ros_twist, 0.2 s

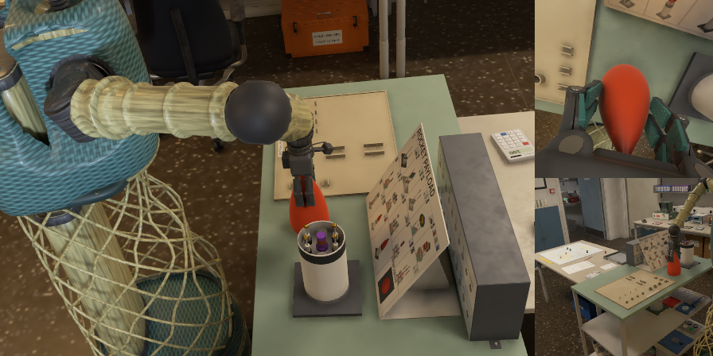R 548 -202 135, 0 0 -100, -21 -98 0, 77. Base. Camera 419 -1478 1349, 2 74 -67, 98 -14 -13

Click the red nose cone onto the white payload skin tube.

twist: {linear: {x: 0.003, y: -0.008, z: 0.165}, angular: {x: 0.00, y: 0.00, z: 0.00}}
gripper: {position: 0.067}
cmd_vel: {linear: {x: 0.000, y: 0.000}, angular: {z: 0.00}}
